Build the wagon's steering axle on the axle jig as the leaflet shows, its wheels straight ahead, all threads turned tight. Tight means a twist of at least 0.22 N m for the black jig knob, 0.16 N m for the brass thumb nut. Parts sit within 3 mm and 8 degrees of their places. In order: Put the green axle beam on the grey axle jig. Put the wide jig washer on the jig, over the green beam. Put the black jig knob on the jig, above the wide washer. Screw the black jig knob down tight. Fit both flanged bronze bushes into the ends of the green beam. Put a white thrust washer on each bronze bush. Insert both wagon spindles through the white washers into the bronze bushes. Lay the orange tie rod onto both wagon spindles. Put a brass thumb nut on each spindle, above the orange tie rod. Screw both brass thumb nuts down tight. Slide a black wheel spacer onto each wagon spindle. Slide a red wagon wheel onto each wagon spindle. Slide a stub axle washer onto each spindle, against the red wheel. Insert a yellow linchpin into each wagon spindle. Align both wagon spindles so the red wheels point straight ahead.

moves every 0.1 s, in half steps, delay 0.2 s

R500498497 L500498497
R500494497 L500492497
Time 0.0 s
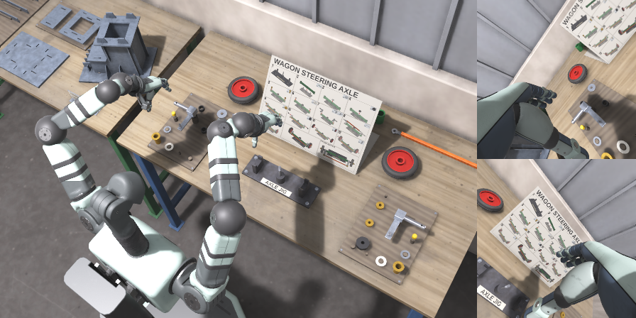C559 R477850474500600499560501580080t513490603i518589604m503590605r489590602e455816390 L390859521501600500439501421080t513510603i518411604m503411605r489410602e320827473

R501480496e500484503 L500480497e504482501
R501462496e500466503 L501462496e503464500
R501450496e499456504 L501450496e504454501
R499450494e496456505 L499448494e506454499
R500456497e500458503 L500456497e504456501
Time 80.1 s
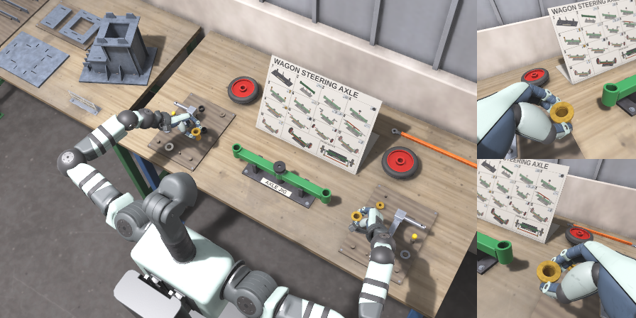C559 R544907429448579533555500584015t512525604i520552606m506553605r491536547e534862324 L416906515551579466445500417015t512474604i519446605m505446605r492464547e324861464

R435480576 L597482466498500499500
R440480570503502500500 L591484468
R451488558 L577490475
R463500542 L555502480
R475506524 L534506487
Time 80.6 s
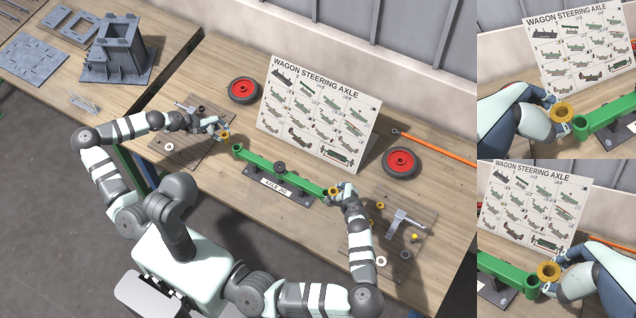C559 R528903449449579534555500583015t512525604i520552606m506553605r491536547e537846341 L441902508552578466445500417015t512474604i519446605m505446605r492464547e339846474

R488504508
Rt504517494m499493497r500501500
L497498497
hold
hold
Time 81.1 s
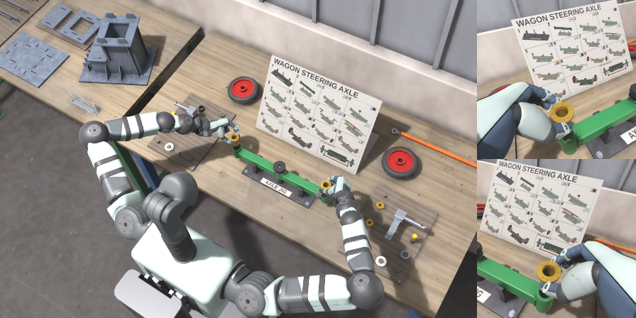C559 R524904453449579534555500583015t513525604i520552606m505552605r491536547e537843348 L448903506552578466445500417015t512474604i519446605m505446605r492464547e347843477

hold
R501498498
L497498500
R500498497
Rt502517495m500494498
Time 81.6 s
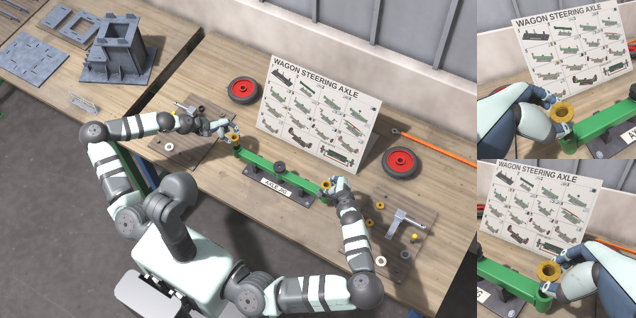C559 R524904453449579534555500583015t513525604i520553606m505552605r491536547e537843348 L448903506552578466445500417015t512474604i519446605m505446605r492464547e347843477

Lt502484495
R500500497499500502500 L500502497
R498512499495500503500 L501514496502500501500
R500524500490500502500 L501526496502500504500
R502528501490500502500 L501532496
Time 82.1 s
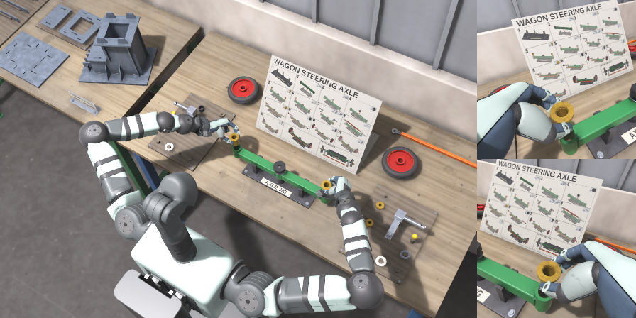C559 R524904453448579534555501583015t513525604i520552606m505552605r491536547e537843348 L448903506552578466445500417015t512474604i519446605m505446605r492464547e347843477

R500526500 L500528497
R498516499 L498518496
hold
R498502496
hold
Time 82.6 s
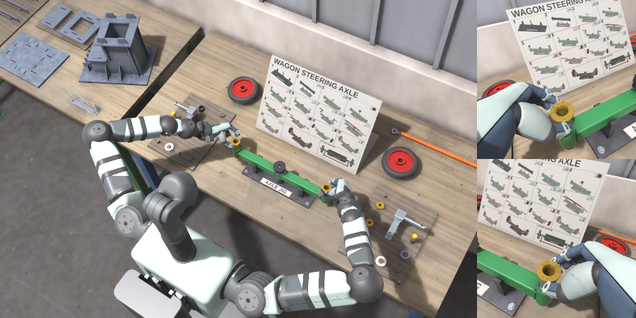C559 R525910454447579530555506583015t513525604i520553606m505552605r491536547e537843352 L448909506551580467445500416015t512474604i519446605m505447605r492464547e349845478

Rt501512496i499492497m500495498 Lt501488496i500505499m500506498
Rt500504499i500497499m500498499 Lt500496499i500502500m500502499
Rt500499500i500501500m500501500 Lt500501500i500499500m500499500
hold
Rt500499500i499501500m500501500 Lt500501500i500499500m500499500
Rt500499500m500501500 Li500499500m500499500
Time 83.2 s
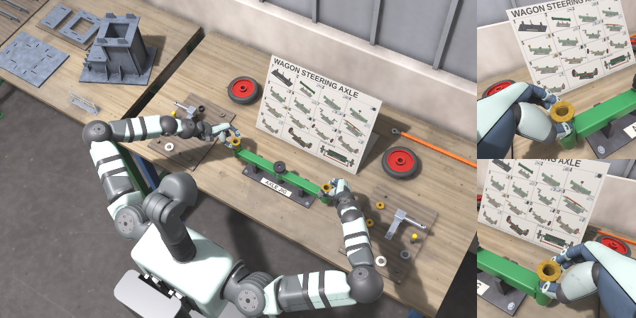C559 R525910454447579530555506583016t513524604i521554606m505553605r491536547e537843352 L448909506551580467445500416017t513476605i520445605m505446605r492464547e349845478

Rt500497500i500503500m500503500 Lt500503500i500497500m500497500
Rt500494500i500508499m500508500r500499502 Lt500508500i500493500m500493500r500501502
Rt500491500i500511499m500511500r500498505 L498498499t500510500i500489500m500489500r500501504
Rt500489500i500511499m500512500r500498505 Lt500511500i500488500m500489500r500501504
Rr500498506 Li500492500r500501505
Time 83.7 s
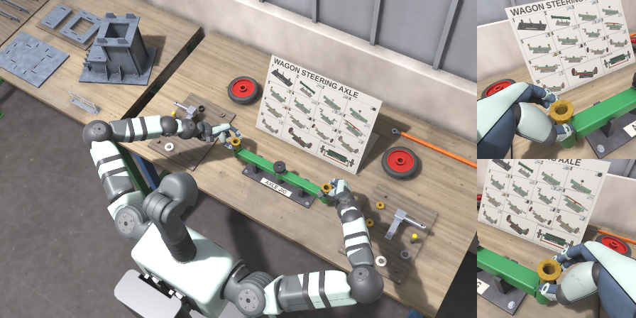C559 R525910453447579529555506583023t513521604i520558606m505556605r491536547e537843352 L448910505550580466445500417024t513479605i520442605m505442605r492464547e349845478

Ri500504500r500499504 Li500497500r500501505
hold
hold
Rr500500501
hold
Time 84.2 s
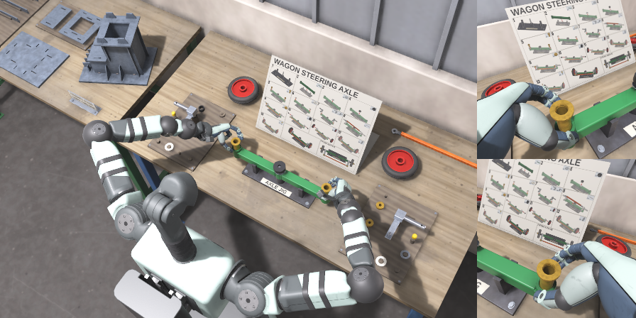C559 R525910453447579529555506583046t513510604i520569605m505568605r491534555e537843352 L448910505550580467445500416046t513490605i520431605m505431605r492466555e349845478

hold
R496490499493498487500 L500490497508500512500
R493482502486498476500 L503482497517500524500
R492476504484498469500 L504478495522500530500
R492480501482498468500 L501480496522500530500
R493480502482498468500 L502480494520500529500
R493478502482500468500 L502480494520500529500
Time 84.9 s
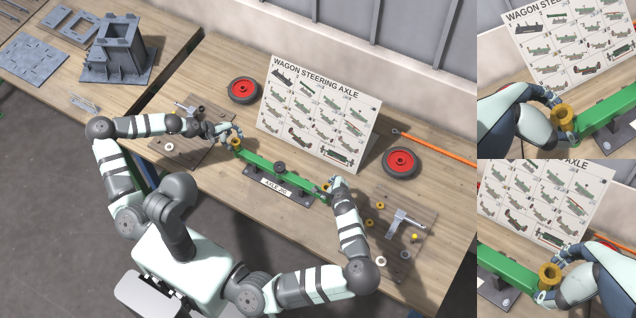C559 R524908454459588522555505583046t513510604i520569605m505568605r491534555e535837356 L448908505539589474445500416046t513490605i520431605m505431605r492466555e354837478

R492478501484500469500 L503480497522500530500
R492480501484498469500 L503478497522500530500
R492480501482498468500 L504480495520500529500
R492480504483498471500 L502482494519500528500
R493488502490500481500 L501488496512500517500
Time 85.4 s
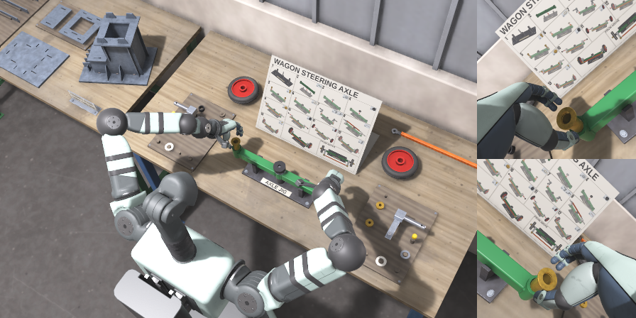C559 R524903454486599508555501583046t513510604i520569605m505568605r491534555e526823367 L448903505513599492445500416046t513490605i520431605m505431605r492466555e369823473

L500494497505500507500
hold
hold
hold
hold
hold
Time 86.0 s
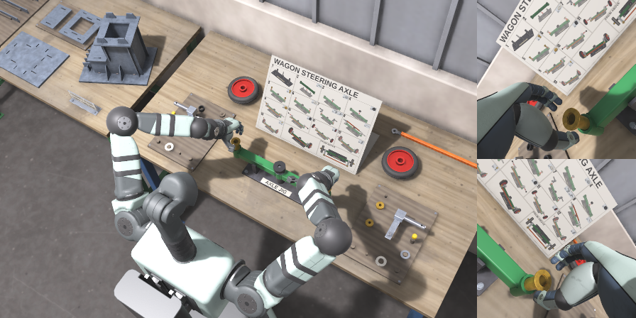C559 R523901454500600500555500583046t513510604i520569605m505568605r491534555e519817374 L448900505500600501445501416046t513490605i520431605m505431605r492466555e377818470

R497500497 L498500496
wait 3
Rt500504500i500496500m500497500 Lt500495500i500504500m500503500
Rt500505500i500495500m500495500 Lt500494500i500505500m500505500
Rt500505500i500495500 Li500505500
Rt499504500i500495500m500495500 Lt500495500i500505500m500505500
Rt499504500i500496500m500495500 Lt500496500i500504500m500505500
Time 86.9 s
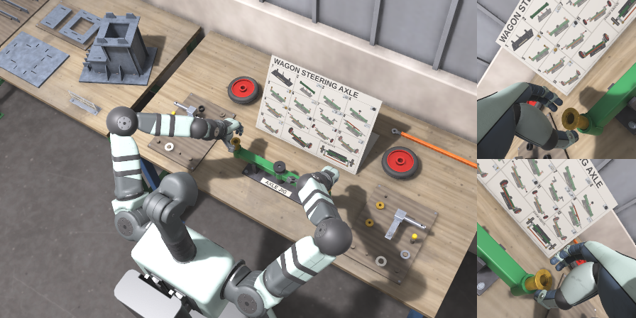C559 R523901454500600500555500583041t513512604i520566605m505566605r491534555e519817374 L448901505500600501445500416040t513487605i520434605m505433605r492466555e377818470

Rt500504500i500496500 Lt500496500i500504500m500505500
Rt500504500i500496500m500495500 Lt500496500i500504500m500505500
Rt500504500i500496500m500496500 Lt500496500i500504500m500505500
Rt500504500i500496500m500495500 Lt500496500i500504500m500505500
Rt500504500i500496500m500495500 Lt500495500i500504500m500505500
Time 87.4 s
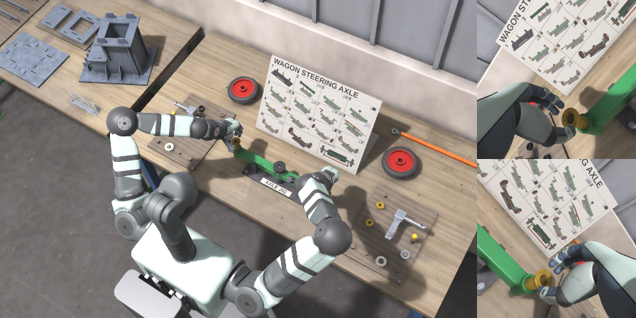C559 R523901454500600500555500583029t513518604i520560605m505559605r491534555e519817374 L448901505500600501445500416027t513481605i520440605m505441605r492466555e377818470

Rt500505500i500496500m500495500 Lt500495500i500504500m500505500
Rt500505500i500496500m500495500 Lt500495500i500504500m500505500
Rt500504500i500496500m500495500 Lt500495500i500504500m500505500
Rt500505500i500496500m500495500 Lt500495500i500504500m500505500
Rt500505500i500496500m500495500 Lt500495500i500504500m500505500
